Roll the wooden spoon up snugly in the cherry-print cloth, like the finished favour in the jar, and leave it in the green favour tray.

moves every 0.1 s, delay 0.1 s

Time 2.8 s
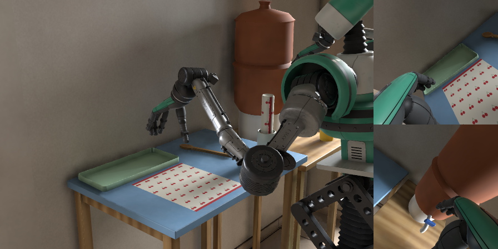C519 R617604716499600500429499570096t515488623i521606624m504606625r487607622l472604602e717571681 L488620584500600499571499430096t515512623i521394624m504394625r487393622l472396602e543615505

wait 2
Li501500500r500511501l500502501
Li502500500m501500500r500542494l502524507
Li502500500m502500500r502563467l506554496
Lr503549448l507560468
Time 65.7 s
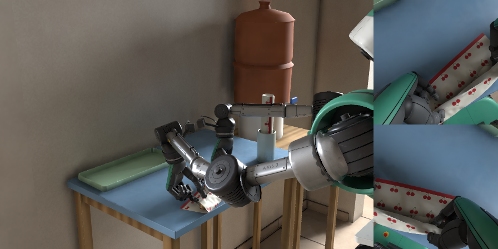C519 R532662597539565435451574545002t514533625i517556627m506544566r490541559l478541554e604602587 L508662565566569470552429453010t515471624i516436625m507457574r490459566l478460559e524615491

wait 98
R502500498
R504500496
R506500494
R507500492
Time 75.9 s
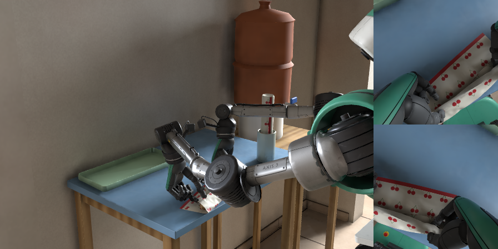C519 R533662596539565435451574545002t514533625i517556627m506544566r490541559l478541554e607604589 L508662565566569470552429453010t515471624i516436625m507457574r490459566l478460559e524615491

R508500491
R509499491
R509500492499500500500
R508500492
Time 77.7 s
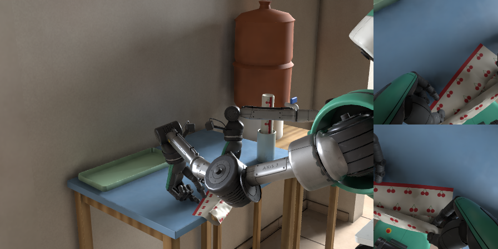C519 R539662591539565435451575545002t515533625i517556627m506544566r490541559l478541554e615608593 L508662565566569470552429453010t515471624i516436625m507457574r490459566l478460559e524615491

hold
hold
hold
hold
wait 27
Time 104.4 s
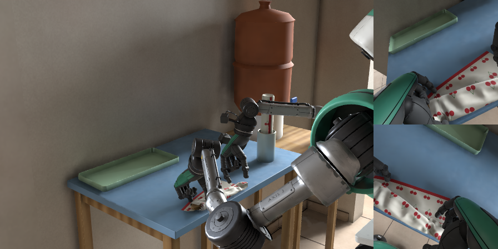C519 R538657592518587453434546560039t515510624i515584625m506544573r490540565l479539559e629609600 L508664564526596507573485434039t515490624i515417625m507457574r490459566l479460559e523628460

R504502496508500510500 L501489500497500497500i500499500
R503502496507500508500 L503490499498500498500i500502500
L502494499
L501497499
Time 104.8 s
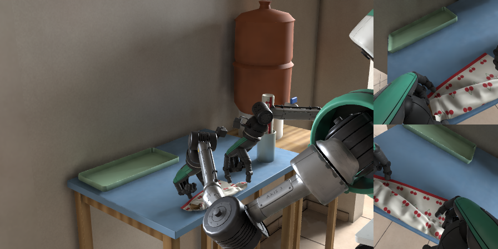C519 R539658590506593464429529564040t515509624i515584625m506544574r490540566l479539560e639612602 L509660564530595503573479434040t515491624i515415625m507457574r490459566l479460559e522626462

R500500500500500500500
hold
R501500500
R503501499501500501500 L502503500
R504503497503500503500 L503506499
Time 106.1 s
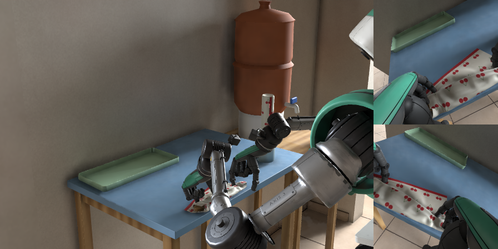C519 R543662587493597477426510567040t515509624i515584625m506544574r490540566l479539560e648615602 L514663559523597510574490433040t515491624i515415625m507457574r490459566l479460559e523628454

R507505494508500510500 L509504492508500509500
R507505494509500510500 L508505493509500510500
R506505494511500511500e516505497 L507506494510500511500
R505505494511499512500 L505507495511500513500
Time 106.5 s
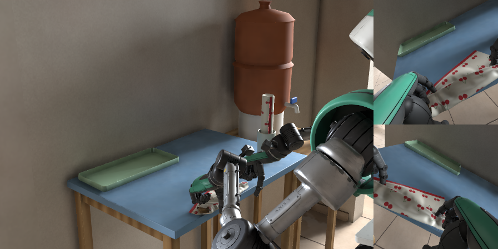C519 R545664586479597489426492567040t515509624i515584625m506544574r490540566l479539560e654617601 L517665557510597521574507433040t515491624i515415625m507457574r490459566l479460559e526630445

R504506495511499513500 L504508496512500514500
R504506496511500512500 L503509497512500513500
R502504498507500508500 L502506498508500508500
hold
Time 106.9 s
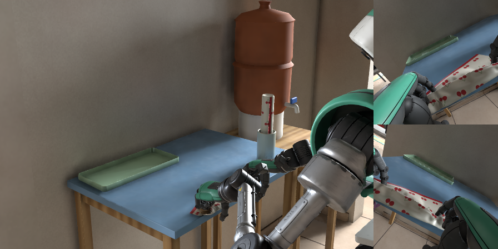C519 R546666584462592504429468563040t515509624i515584625m506544574r490540566l479539560e661621598 L518668556492592537570531436040t515491624i515415625m507457574r490459566l479460559e532633436

L500500500501500501500
hold
hold
L500499500
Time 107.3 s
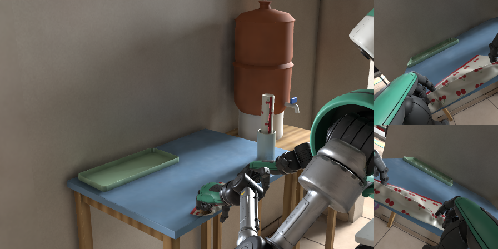C519 R545667585462592504430468563040t515509624i515584625m506544574r490540566l479539560e661621598 L518668556492592538570533437040t515491624i515415625m507457574r490459566l479460559e533633436

hold
R501500499
R501499499 L500499501
hold
hold
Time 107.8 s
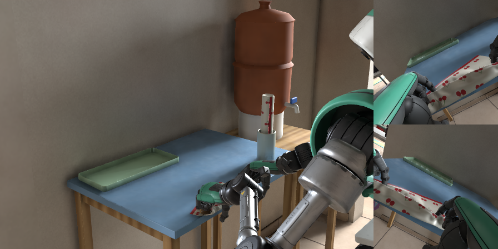C519 R546666584462592504430468563040t515509624i515584625m506544574r490540566l479539560e661621598 L518668556492592538570533437040t515491624i515415625m507457574r490459566l479460559e533634436

hold
R499501502506500506500t500504500i500497500 L498500501501500501500t500498500i500503500
R498503502511500511500t500506500i500495500 L496499503502500503500t500492500i500509500
R498503501510500512500i500495500 L496499503503500503500t500489500i500512500
R498501500508500509500t500504500i500495500 L498499503502500502500t500489500i500512500
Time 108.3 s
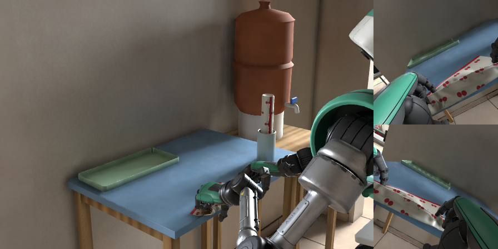C519 R545667585453588512433456560034t515513624i515581625m506544574r490540566l479539560e663625596 L517668557489591540569535437032t515486624i515422625m507457574r490459566l479460559e533634436

R499500501506500507500t500503500i500495500 L498499502t500491500i500507500
R499500500504500505500t500503500i500495500 L498499502t500492500i500505500
R499499500503500504500t500503500i500495500e500501500 L498498501499500499500t500497500i500504500
R500498500503500503500t500504500i500495500 L499497501497500497500i500501500
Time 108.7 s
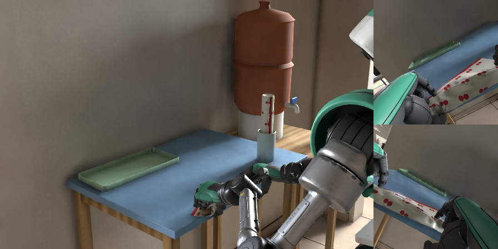C519 R544667586446582518437446556028t515517624i515575625m506544574r490540566l479539560e664626594 L516667558488591541569537438018t515476625i515430625m507457574r490459566l479460559e533634437

R500498500503500503500i500495500 L498495502493500492500t500496499i501506499m500500499r500500499l500500499
R500498500502500503500t500504500i500495500 L497494503489500487500t500494499i501507499m500500497r500500497l500500497
R500498500502500502500i500495500 L497494503487500486500e483488520
R500498500t500503500i500495500 L498495502488500487500t500495499i500505499m500500497r500500497l500500498
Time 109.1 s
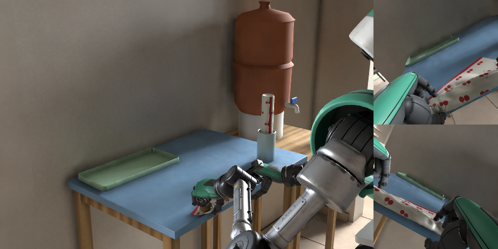C519 R544666586442579522440441554020t515521624i515569625m506544574r490540566l479539560e665627594 L515666558501595530573520435013t515473624i516434625m507457572r490459564l479460558e528631443

R500497500501500501500t500503500i500495500 L498496502490500489500i500505499m500500497r500500497l500500498
R499497501499500499500t500504500i500495500 L498496502490500488500t500496499m500500497r500500497l500499498
R496494505492500491500i500495500 L497495503487500485500m500500497l500499498
R492491509484501482500t499504500i500494500 L495495505484500482500t500498500r500499498
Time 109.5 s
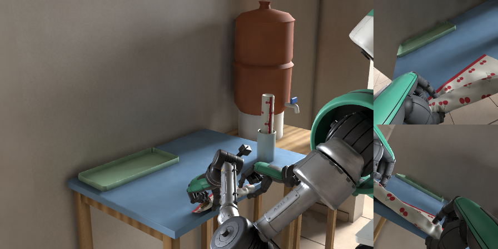C519 R544665586442579522440441554014t515525624i516563626m506544574r490540566l479539560e665626594 L515665559515597517574501433010t515471623i515436625m507457569r490459561l478460555e525629448

R490489510478501476500t500504500i501494500 L494495506481501479500t500499500i500502499r500499499
R490490509475500473500t500504500i501494500 L493496507480501478500i500501500m500500501r500500501l501500501
R490491510473500471500t500504500i501494500e463483511 L492496508480500477500t500500501m500500502l501501502
R488492511472499468500t500504500i501494499 L492497508480500477500t500501500m499500503r500500502
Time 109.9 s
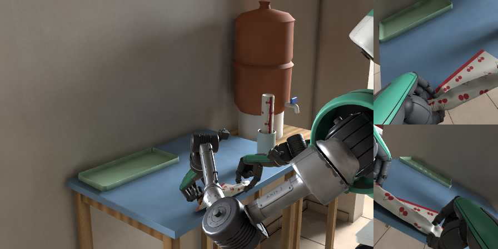C519 R541662590473596494427484567006t515529624i516556626m506544574r490540566l479539560e652618601 L513663560545589490568459439009t515470624i515436625m507457567r490459560l479460555e521624469

R487494510471498468500t500505500i501492498 L493498508483501480500t500501500m499500503r500500502l500501502
R486495510473498470500t500506500i501492498 L493499507487501486500m500500503r500500502
R487498509475497472500t500506499i500494498 L494500505491500491500r500500502l500500502
R488498508480497477500t501510498i502490497m500500497r500500497l500500498 L495500504495500495500m500500502
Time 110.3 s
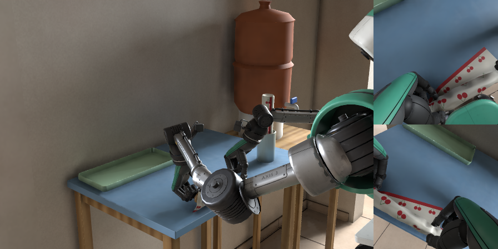C519 R537660592511592461430534562006t515529625i516555626m506544574r490540566l479539560e635613601 L511662562564572472554432450010t515471624i515437625m506457571r490459563l479461557e522618482

R489500507486497483500t501511497i502489497l501500497 L496500503498500498500
R491502507489497486500m500500497r500500497 L496500503499500500500t500502500i500497500m500500502r499500502l500500502
R491502507491496487500m500500497r500500497l501501497 L497500503499499500500m500500502
R494501506495497492500m500500497 L497500503
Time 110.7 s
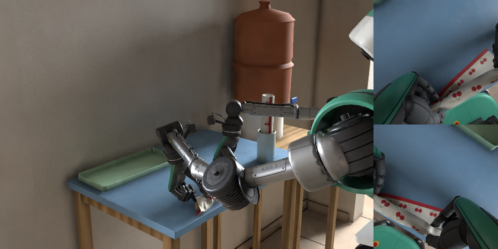C519 R534659594536573443440566546005t515528625i517553626m506544571r490540563l479539557e614607593 L510661563568567469550427454010t515472624i515436625m506457573r490459564l479461559e523615488

Rm500500497r500501498l500501498 L498500501500500500500r500501501
R501501502m500500497r499501498l500501498
hold
hold
